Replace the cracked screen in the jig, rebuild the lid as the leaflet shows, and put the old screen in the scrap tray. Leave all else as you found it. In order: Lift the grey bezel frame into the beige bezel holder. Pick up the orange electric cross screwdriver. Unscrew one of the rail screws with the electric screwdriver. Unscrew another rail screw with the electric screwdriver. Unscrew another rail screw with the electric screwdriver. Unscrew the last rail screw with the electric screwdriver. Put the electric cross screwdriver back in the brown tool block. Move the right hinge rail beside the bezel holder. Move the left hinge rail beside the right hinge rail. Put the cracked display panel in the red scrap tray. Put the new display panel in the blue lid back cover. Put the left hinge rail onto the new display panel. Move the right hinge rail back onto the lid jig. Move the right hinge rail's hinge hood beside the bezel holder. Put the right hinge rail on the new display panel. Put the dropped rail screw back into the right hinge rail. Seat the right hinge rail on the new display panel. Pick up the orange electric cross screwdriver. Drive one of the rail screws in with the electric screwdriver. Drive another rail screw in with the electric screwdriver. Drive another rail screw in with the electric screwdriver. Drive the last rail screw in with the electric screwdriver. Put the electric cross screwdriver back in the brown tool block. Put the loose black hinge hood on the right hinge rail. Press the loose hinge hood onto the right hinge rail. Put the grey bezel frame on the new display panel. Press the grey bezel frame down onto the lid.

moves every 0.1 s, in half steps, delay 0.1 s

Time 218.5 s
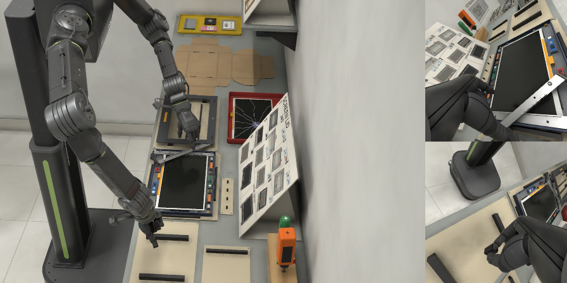C539 R463818521535586462491544590000t512531603i514546604m506538553r491536547l482535543e419703518 L482818635500600500443500582056t514508604i513414605m505463562r492466555l482467550e448752723

hold
hold
Rt501500501i499506502m500499510r500498508l501498508 L506480497498504502500t500497501i500503501
Rt501501501 L515460491497506507500t500494501i500502501
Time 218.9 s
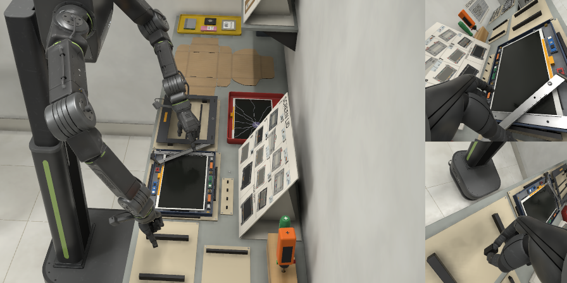C539 R463818521535586462491544590000t512531603i514545603m506538553r491536547l482535543e419703518 L482818635500600500443500582061t513510603i513411604m505463562r492466555l482467550e448752723

Rt501502501 L522442486496510509500i500504501
Rt500503501l500500502 L523438483496512511500t500494501i500504501
Rt500504500i500501500 L525436483496512511500t500495500i500505500
Rt500504500 L525436483496512511500t500495500i500502499e551456492
